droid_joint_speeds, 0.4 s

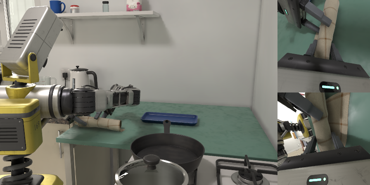R joints 80 39 -86 61 128 -112 -39, 431 -217 43, -63 44 -63, 63 -18 -76, 50. L joints 103 10 -120 94 -60 11 -57, 438 -151 41, 11 -78 -62, -84 25 -47, 44. Torso joints 370. Base. Camera -898 -419 484, 98 -1 -21, -1 -100 -1

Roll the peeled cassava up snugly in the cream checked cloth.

[0.00, 0.01, 0.00, 0.01, 0.00, 0.01, -0.01, 0.38, 0.00, 0.00, 0.00, -0.01, 0.00, 0.00, 0.00, 0.74, 0.000, 0.000, 0.000, 0.000]
